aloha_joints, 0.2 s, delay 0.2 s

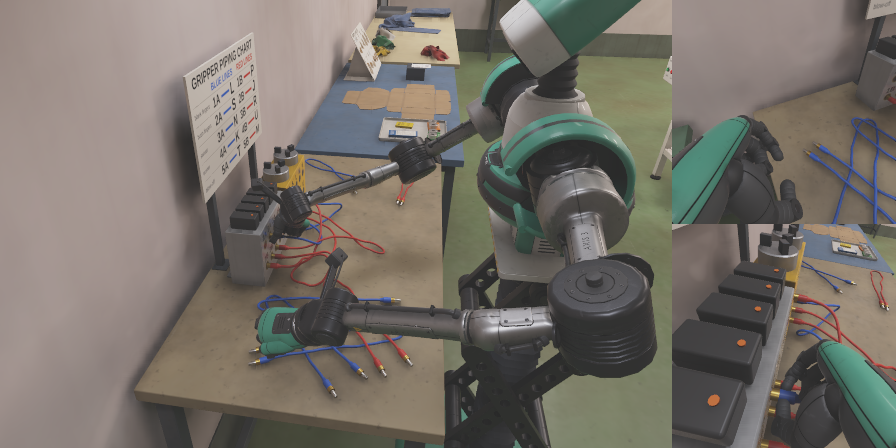R joints 52 2 -60 59 3 -104 149, 585 -87 104, 47 -1 -88, -13 -99 -5, 2, tips 16 34 107, 18 56 109, 7 45 63, -10 43 55, -22 42 51. L joints 70 92 -91 111 107 -26 11, 435 322 179, -1 -50 -87, -100 3 0, 13, tips 18 -27 106, 17 -67 108, 6 -43 74, -10 -40 66, -22 -39 59. Torso joints 391. Base. Camera 237 953 818, 15 -84 -53, -98 -18 0
[1.225, 1.601, -1.585, 1.934, 1.863, -0.460, 0.196, 0.14, 0.018, -0.027, 0.106, 0.017, -0.067, 0.108, 0.006, -0.043, 0.074, -0.010, -0.040, 0.066, -0.022, -0.039, 0.059, 0.915, 0.029, -1.044, 1.030, 0.049, -1.814, 2.598, 0.02, 0.016, 0.034, 0.107, 0.018, 0.056, 0.109, 0.007, 0.045, 0.063, -0.010, 0.043, 0.055, -0.022, 0.042, 0.051, 0.391, 0.000, 0.000, 0.000]

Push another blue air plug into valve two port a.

[1.225, 1.600, -1.585, 1.932, 1.863, -0.461, 0.196, 0.14, 0.018, -0.027, 0.106, 0.017, -0.067, 0.108, 0.006, -0.043, 0.074, -0.010, -0.040, 0.066, -0.022, -0.039, 0.059, 0.914, 0.028, -1.044, 1.032, 0.048, -1.817, 2.602, 0.08, 0.016, 0.029, 0.108, 0.018, 0.060, 0.108, 0.007, 0.045, 0.063, -0.010, 0.043, 0.055, -0.022, 0.042, 0.051, 0.391, 0.000, 0.000, 0.000]
